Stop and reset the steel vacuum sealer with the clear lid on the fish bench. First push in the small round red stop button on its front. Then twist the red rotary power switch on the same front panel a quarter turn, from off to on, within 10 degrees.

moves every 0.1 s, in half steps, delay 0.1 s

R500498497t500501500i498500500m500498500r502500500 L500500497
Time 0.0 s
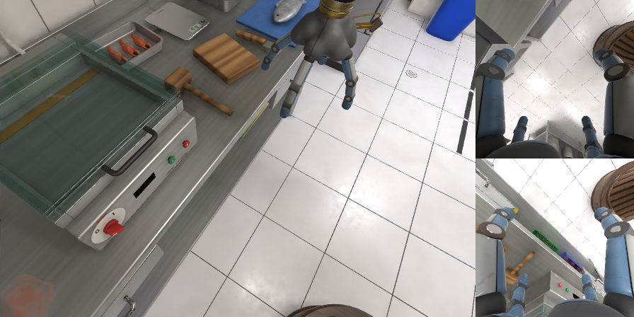C559 R548612373500600500448500415195t500390679i609500679m500609679r391500679e652552361 L421599133500600500552500585195t500610679i610500679m500390679r390500679e494536207

Rt500505501i492500502m500492502r508500502
Rt500529508i481500505m500481505r519500505
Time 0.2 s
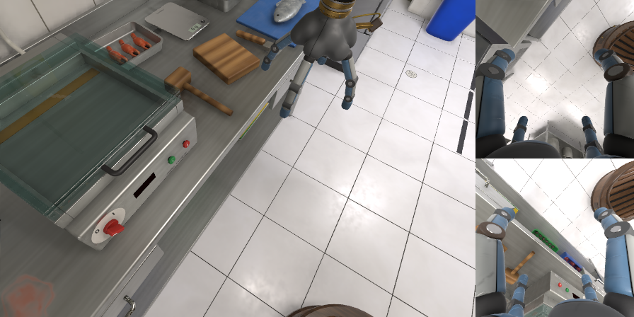C559 R548612373500600500448500415195t500392679i606500680m500606680r394500680e652552361 L421599133500600500552500585195t500610679i610500679m500390679r390500679e494536207

Rt500529508i481500505m500481505r519500505
Rt500529506i481500504m500481504r519500504
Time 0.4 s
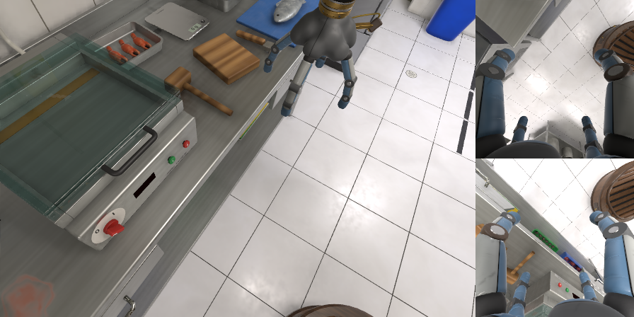C559 R548612373500600500448500415169t500408684i597500682m500597682r403500682e652552361 L421599133500600500552500585195t500610679i610500679m500390679r390500679e494536207

Rt500530502i481500503m500481503r519500503
Rt500530500i481500502m500481502r519500502
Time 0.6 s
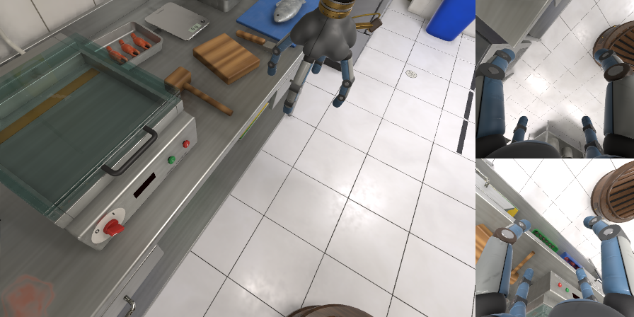C559 R548612373500600500448500415132t500431688i583500685m500583685r417500685e652552361 L421599133500600500552500585195t500610679i610500679m500390679r390500679e494536207

Rt500529497i483500501m500483501r517500501
Rt500526496i484500501m500484501r516500501
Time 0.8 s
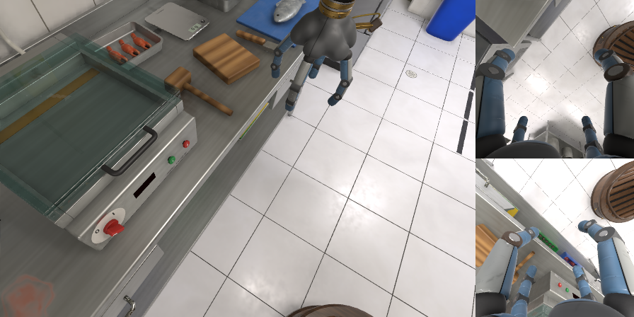C559 R548612373500600500448500415100t500451687i571500686m500571686r429500686e652552361 L421599133500600500552500585195t500610679i610500679m500390679r390500679e494536207

Rt500524495i486500500m500486500r514500500
Rt500522495i486500500m500486500r514500500
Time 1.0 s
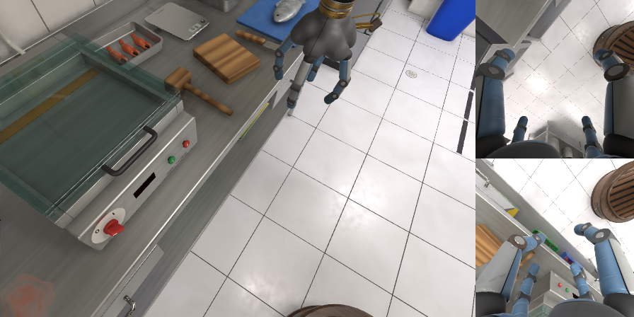C559 R548612373500600500448500415075t500468684i562500687m500562687r438500687e652552361 L421599133500600500552500585195t500610679i610500679m500390679r390500679e494536207

Rt500518495i487500500m500487500r513500500
Ri487500500m500487500r513500500
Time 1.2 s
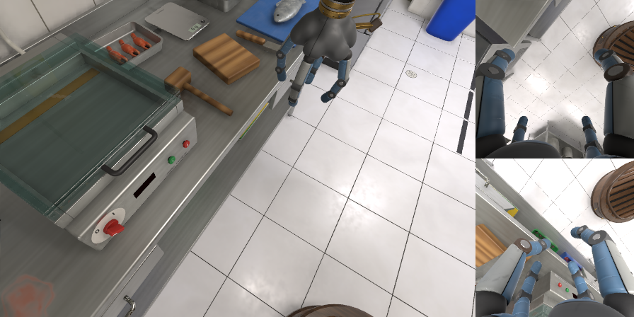C559 R548612373500600500448500415054t500481681i554500686m500554686r446500686e652552361 L421599133500600500552500585195t500610679i610500679m500390679r390500679e494536207

Ri487500499m500487499r513500499
Ri486500498m500486498r514500498
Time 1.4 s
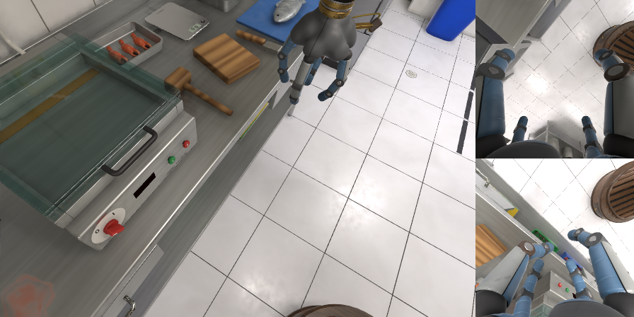C559 R548612373500600500448500415042t500485679i546500686m500546686r454500686e652552361 L421599133500600500552500585195t500610679i610500679m500390679r390500679e494536207

R502496496i486500498m500486498r514500498
R503496495i487500498m500487498r513500498
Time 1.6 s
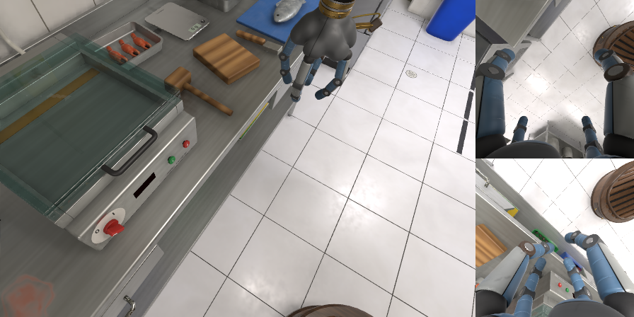C559 R548612373500600500448500415035t500485679i540500685m500540685r460500685e652552361 L421599133500600500552500585195t500610679i610500679m500390679r390500679e494536207

R503496495t500502498i487500497m500487497r513500497
Ri487500496m500487496r513500496
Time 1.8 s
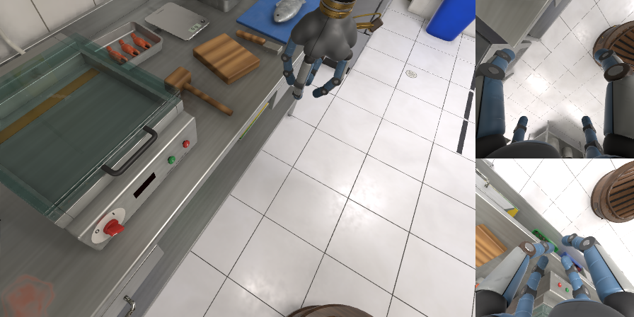C559 R549612373500600500448500415024t500486679i530500684m500530684r470500684e652552361 L421599133500600500552500585195t500610679i610500679m500390679r390500679e494536207

Rt500499500i487500496m500487496r513500496 L502500496
Ri489500497m500489497r511500497
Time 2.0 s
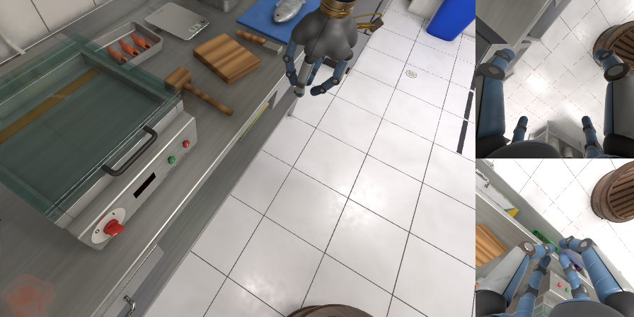C559 R549612373500600500448500415017t500487677i524500682m500524682r476500682e652552361 L421599133500600500552500585195t500610679i610500679m500390679r390500679e494536207

R497500493504498502500t500501501i492500498m500492498r508500498
R483514478515492509500t500504501i492500499m500492499r508500499
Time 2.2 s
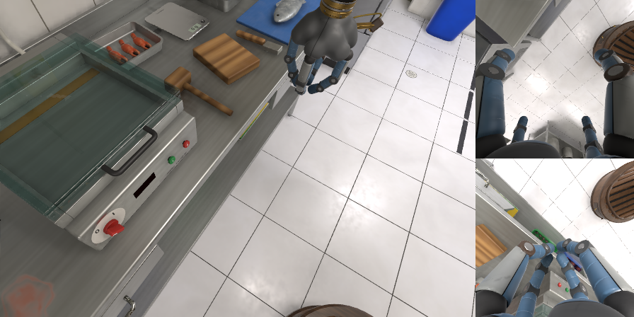C559 R548612372500600501448501414011t500486679i516500680m500516680r484500680e652552361 L421599133500600500552500585195t500610679i610500679m500390679r390500679e494536207

R466528461525484518500i493500499m500493499r507500499
R448542442536478525500t500505500i494500499m500494499r506500499e504522502
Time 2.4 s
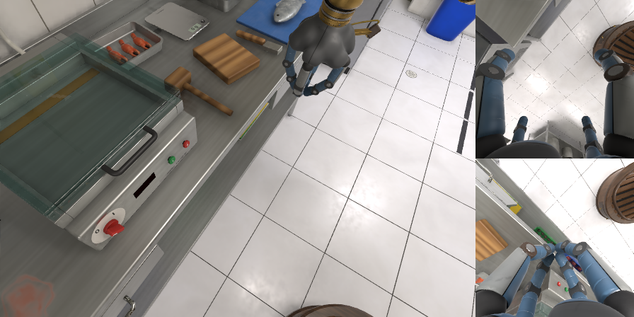C559 R546614370496600507451504413006t500488679i514500680m500513680r486500680e653553361 L421599133500600500552500585195t500610679i610500679m500390679r390500679e494536207

R438550432542476530500t500506499i493500499m500493499r507500499e497526502
R431554430542474533500t500505497i493500496m500493496r507500496e484538503
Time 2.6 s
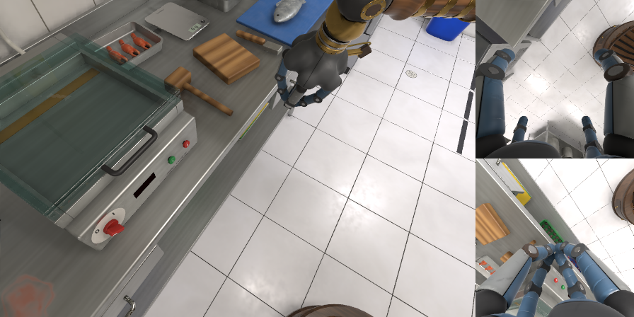C559 R537621363482595524460515410003t500490680i512500681m500512681r488500681e654556362 L422599133500600500552500585195t500610679i610500679m500390679r390500679e494537207

R429554431542472533500t500506497i491500496m500491496r509500496
R432554434542472533500t500507496i491500495r509500495e467550503
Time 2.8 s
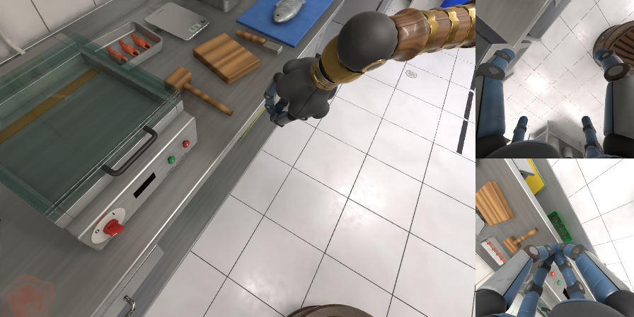C559 R529627356468588536467525409002t500490680i512500680m500511680r488500680e651561362 L421599133500600500552500585195t500610679i610500679m500390679r390500679e494537207

R433550438541474532500t500507497e457540501 Le497500500
R435550442538476531500t500506497e450552499 Le497506500
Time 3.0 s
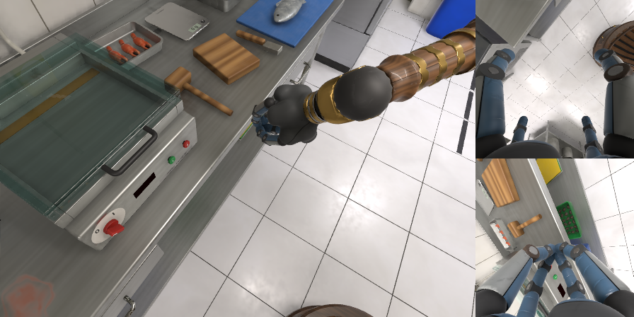C559 R521632350455577544473535411001t500490680i512500681m500511681r488500681e647565362 L421599133500600500552500585195t500610679i610500679m500390679r390500679e494536207

R433552446537476530500
R430550451538476528500
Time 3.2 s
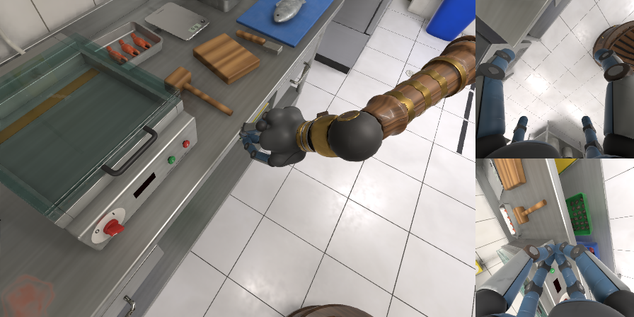C559 R513637345443566550476544414001t500490680i512500681m500511681r488500681e642572362 L421599133500600500552500585195t500610679i610500679m500390679r390500679e494537207

R428550455539476530500i492500496r508500496
R427550463539476530500t500505497m499492496
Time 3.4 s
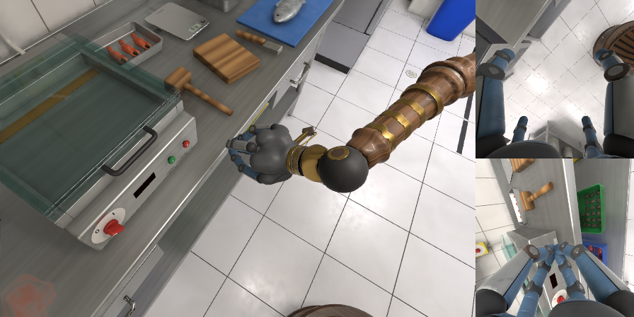C559 R504642340432552552479554419001t500490680i512500681m500511681r488500681e636581360 L421599133500600500552500585195t500610679i610500679m500390679r390500679e494537207

R427544476535478528500
R438534490529482523500i492501496r508501496
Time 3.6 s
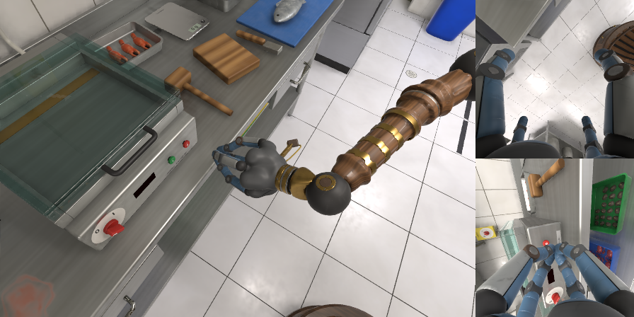C559 R498646338426541553479561423001t500490680i512500681m500511681r488500681e633586359 L421599133500600500552500585195t500610679i610500679m500390679r390500679e494537207

R459522500521486517500
R480510503513492510500
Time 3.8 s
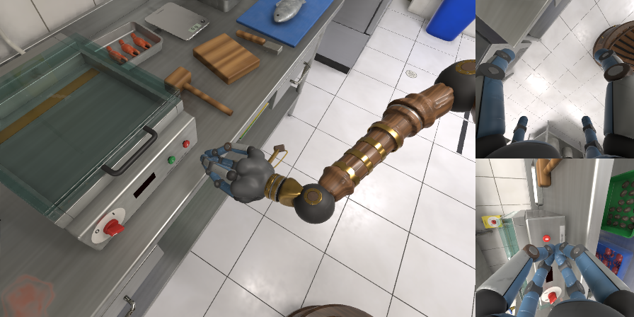C559 R490649337419529551479567429001t500490680i512501681m500511681r488501681e629594357 L421599133500600500552500585195t500610679i610500679m500390679r390500679e494537207

R494502502i493501496m500493496
Rr507500496
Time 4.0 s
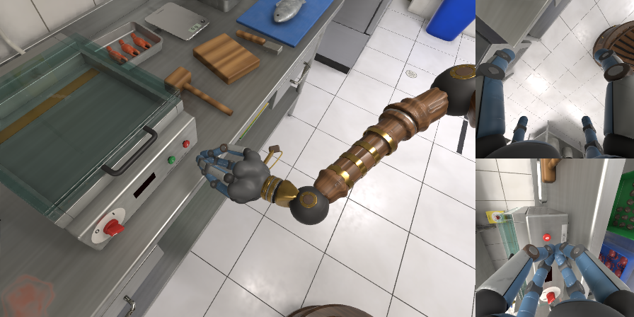C559 R489650338418526551479568430001t500490680i512501681m500511681r488501681e629595356 L421599133500600500552500585195t500610679i610500679m500390679r390500679e494537207

R501498502
L502498499
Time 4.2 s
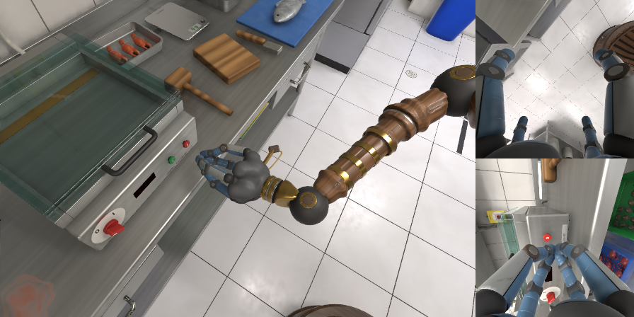C559 R489650338418526551479568430001t500490680i512501680m500511680r488501680e629595356 L421599133500600500552500585195t500610679i610500679m500390679r390500679e494537207

Rt500504497m500493496
hold
hold
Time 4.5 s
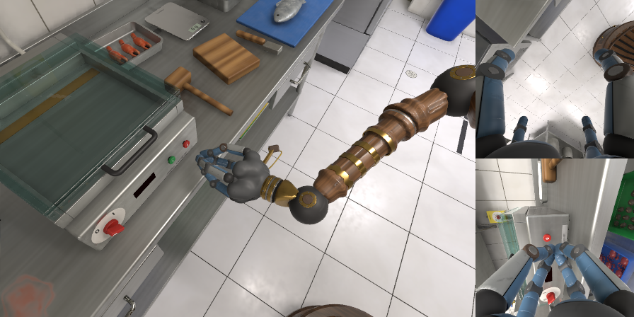C559 R489650338418526551479568430002t500490679i512501680m500511680r488500680e629595356 L421599133500600500552500585195t500610679i610500679m500390679r390500679e494537207

R501498502r507501496
hold
R502498499i494501496
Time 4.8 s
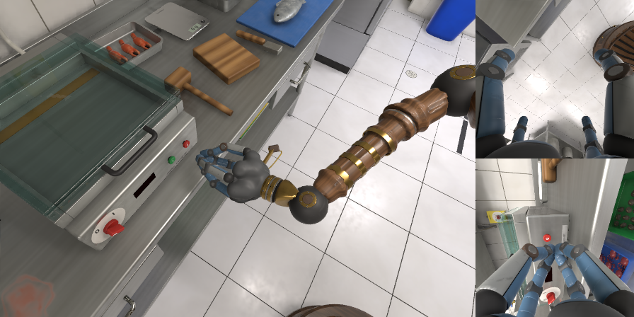C559 R489650338418526551479568430002t500490679i512501680m500511680r488500680e629595356 L421599133500600500552500585195t500610679i610500679m500390679r390500679e494537207

Rr506501496
R500498500
R485496517m500494496r506500496
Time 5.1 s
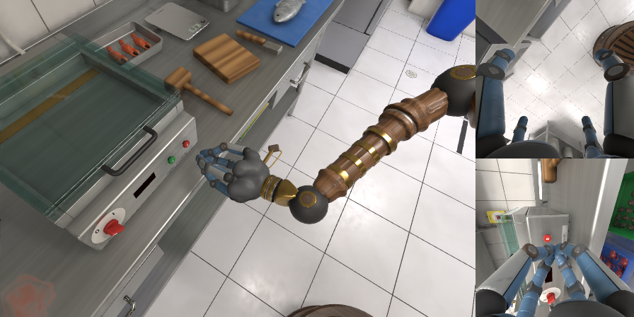C559 R489650338418526551479568430001t500490679i512501680m500511680r488501680e629595356 L421599133500600500552500585195t500610679i610500679m500390679r390500679e494537207

R472496535
R470496537500498500500i494500497m499494496r506500497
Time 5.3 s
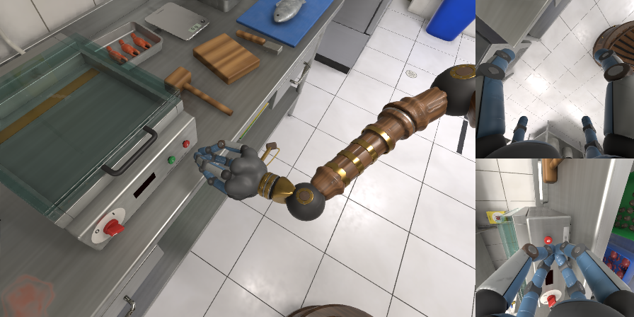C559 R486649342418526551478568430002t500490679i512501680m500511680r488501679e628594356 L421599133500600500552500585195t500610679i610500679m500390679r390500679e494537207

R477498526
R486496514
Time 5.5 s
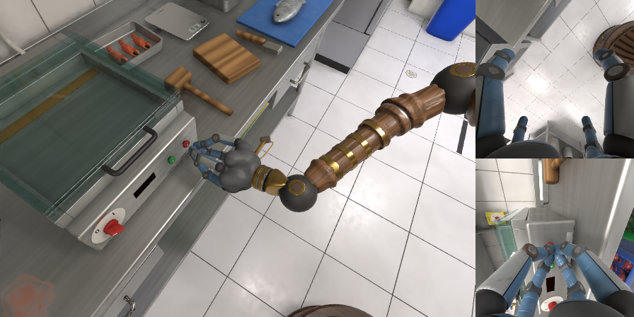C559 R483649345418526550479568430002t500490679i512501680m500511679r488501680e627594357 L421599133500600500552500585195t500610679i610500679m500390679r390500679e494537207

R491496507t500503498
R494498502
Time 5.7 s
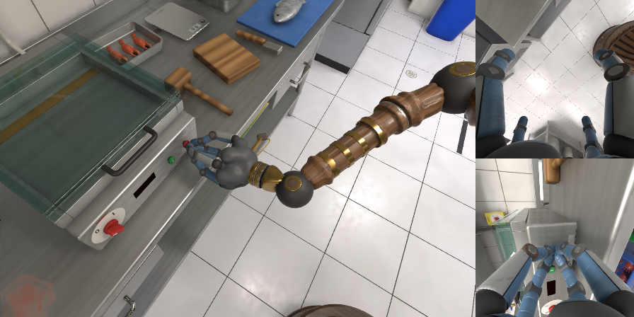C559 R482649346417526550479568430002t500490679i512501680m500511679r488501680e626593356 L421599133500600500552500585195t500610679i610500679m500390679r390500679e494537207

Rm500494497
hold
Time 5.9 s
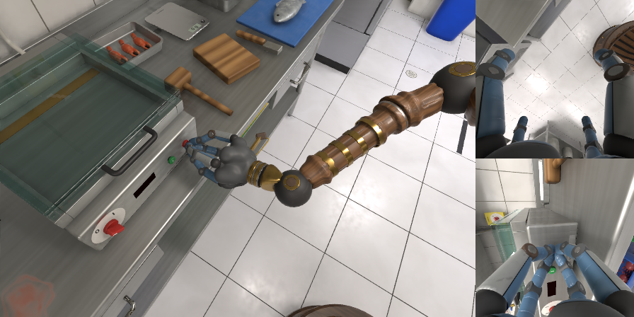C559 R481649346417526550479568430002t500490679i512501680m500511679r488500679e626593356 L421599133500600500552500585195t500610679i610500679m500390679r390500679e494537207

R502498499
R505498496i495501497r505500497
R517498476t500497499i502501498m500501498r498500498
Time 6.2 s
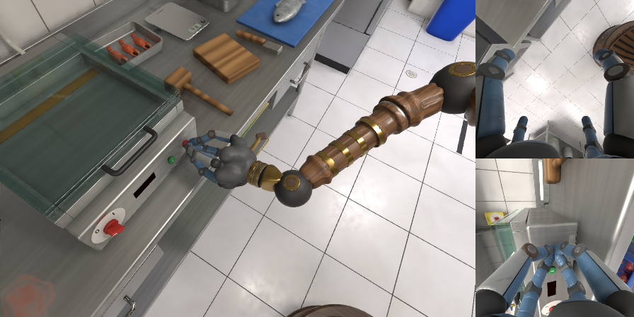C559 R482649346417526550479568430002t500490679i512501680m500511679r488500679e626593356 L421599133500600500552500585195t500610679i610500679m500390679r390500679e494537207

R530498451501500502500t500482500i516501500m500516500r484500500
R521496417t500479499i526501500m500527500r474500500
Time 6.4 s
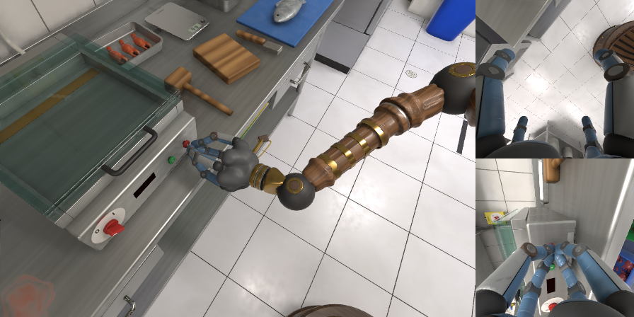C559 R485649341417526550479568430011t500484678i516501678m500515678r484500678e627595356 L421599133500600500552500585195t500610679i610500679m500390679r390500679e494537207

R498496392501502504500t500477500i524500501m500525501r476500501
R473496380m500515500e416542465
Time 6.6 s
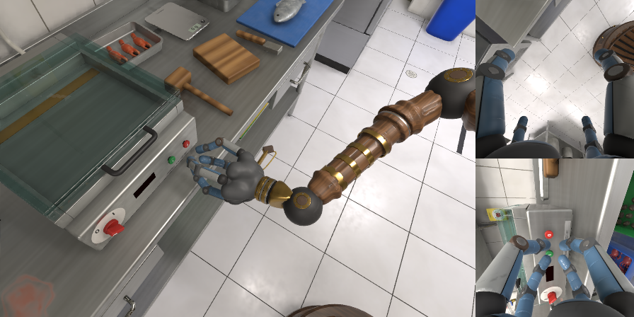C559 R485649333417525550479569430038t500471678i529501679m500529679r471500679e626597355 L422599133500600500552500585195t500610679i610500679m500390679r390500679e494537207

R457496383502500503500i506499500r495500500e401536456
R448494388t500499500i501499500m500501500e398534449
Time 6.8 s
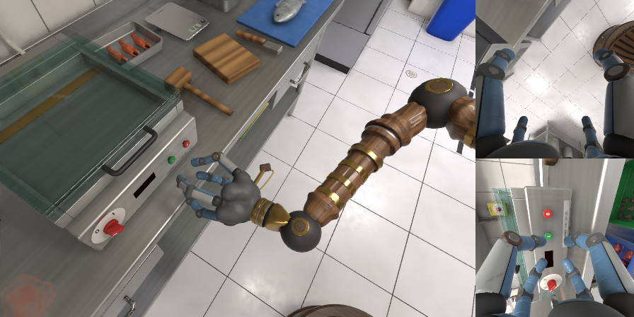C559 R480648317417524550477569431057t500462678i539501679m500538679r461500679e613603350 L421599133500600500552500585195t500610679i610500679m500390679r390500679e494537207

R444496391501502502500e397536442
R439496395502502503500i499500500m500499500e396532434
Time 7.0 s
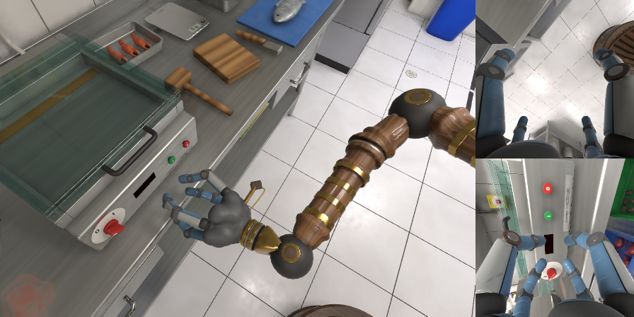C559 R476648308417523551477569431057t500462678i539500679m500538679r462500679e607605347 L421599133500600500552500585195t500610679i610500679m500390679r390500679e494537207

R434496399r501500500e403528429
R438494414i499500500e416518434
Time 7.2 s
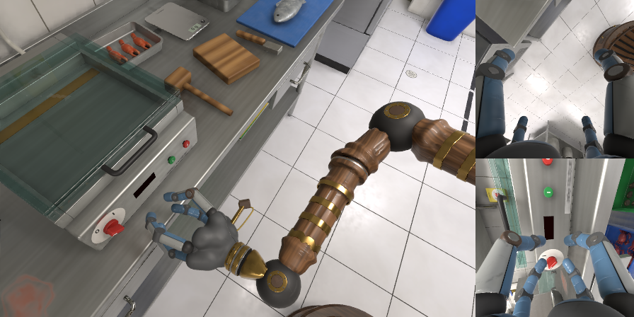C559 R466648295417522552476569432056t500462678i538500679m500538679r462500679e591610336 L421599133500600500552500585195t500610679i610500679m500390679r390500679e494537207

R447496430500500503500e431510443
R461496457t500501501i499500500m500499500r501500500
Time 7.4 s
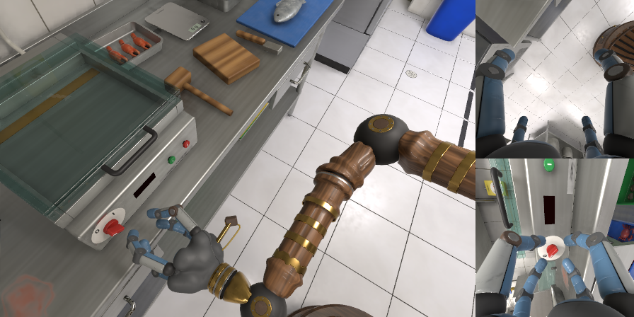C559 R460648287417521552475569432056t500462678i538500679m500538679r462500679e583611329 L421599132500600500552500585195t500610679i610500679m500390679r390500679e494537207

R475496479
R491496495t500501500
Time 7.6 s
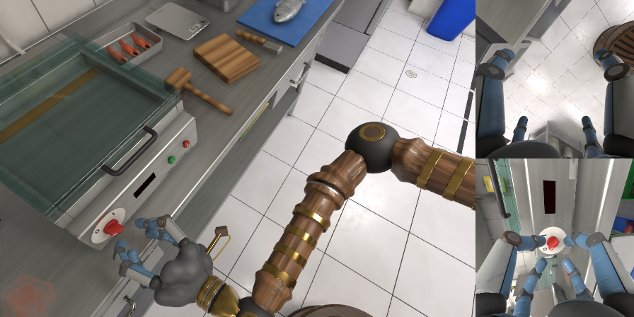C559 R457647284417521552475569432055t500463679i537500679m500537679r463500679e580611327 L421599132500600500552500585195t500610679i610500679m500390679r390500679e494537207

hold
hold
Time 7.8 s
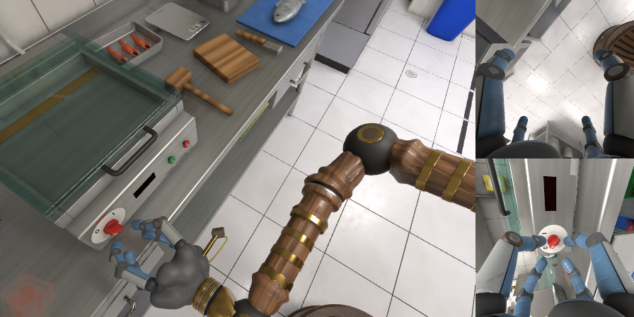C559 R456647284417521552475569432054t500463679i537500679m500537679r463500679e579611326 L421599132500600500552500585195t500610679i610500679m500390679r390500679e494537207

R503498500
R498498501t500502500i497500500m500498500r502500500
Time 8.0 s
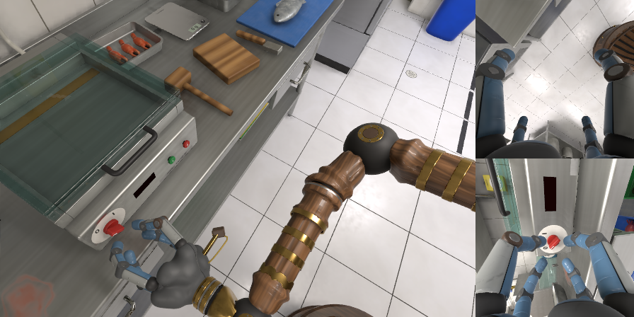C559 R456647284417521552475569432054t500463679i537500679m500537679r463500679e579611326 L421599132500600500552500585195t500610679i610500679m500390679r390500679e494537207

R479502512t500504500i495500500m500495500r505500500
R459506523501498502500t500504500
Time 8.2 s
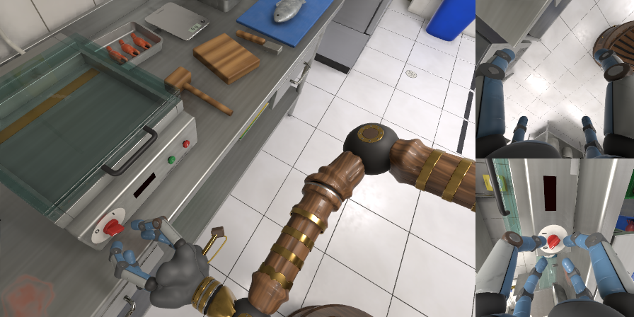C559 R454648285417521552475569432050t500465679i535500679m500535679r465500679e579611326 L421599132500600500552500585195t500610679i610500679m500390679r390500679e494537207

R456508525t500503499i495500498m500495498r505500498
R466506522t500501500i499500500m500499500r502500500
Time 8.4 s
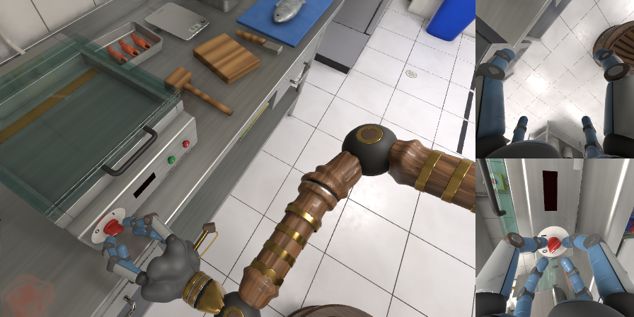C559 R450649287417520551475569432046t500467679i533500679m500533679r467500679e578611325 L421599132500600500552500585195t500610679i610500679m500390679r390500679e494537207

R481502515t500503499i495500498m500496498r505500498
R493498508t500507497i489500496m500490496r510500496
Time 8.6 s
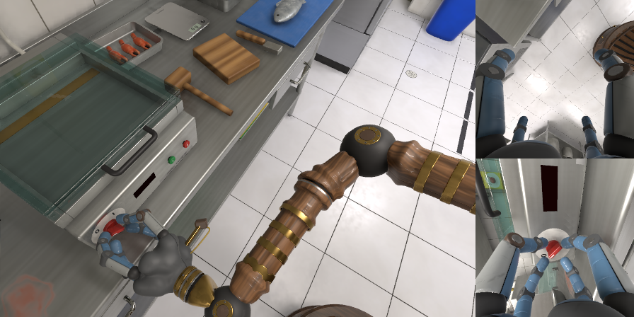C559 R446650289416520551475569432043t500469678i531500678m500531678r469500678e577610325 L421599132500600500552500585195t500610679i610500679m500390679r390500679e494537207

R500498503t500500501i501500501m500501501r499500501
hold
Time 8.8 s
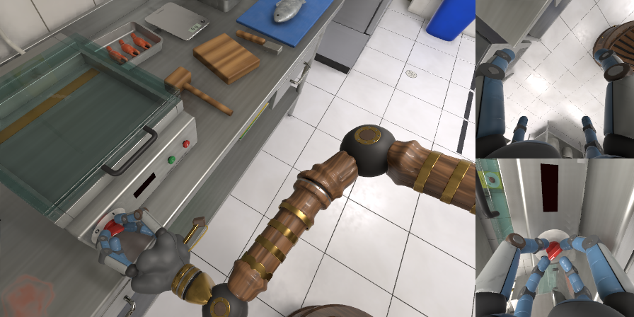C559 R446650290416520551475569432034t500472676i527500677m500526676r474500676e577610325 L421599132500600500552500585195t500610679i610500679m500390679r390500679e494537207

Rt500496502i506499502r494500503
Ri503499501
